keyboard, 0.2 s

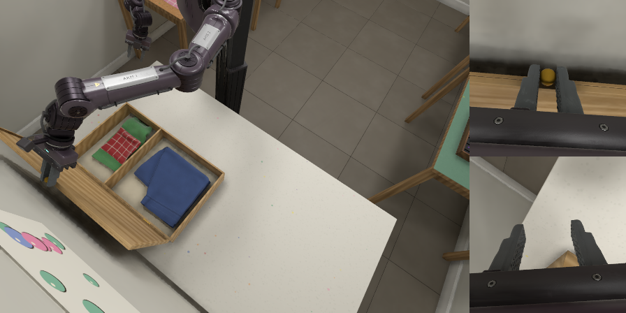R -418 1032 1020, -35 91 -20, 93 35 -4, 50. L -465 742 254, -40 72 -57, -81 0 58, 17. Base. Camera 1208, 8 90 42, 100 -9 0

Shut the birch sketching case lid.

L> d5 r3 w7 x17
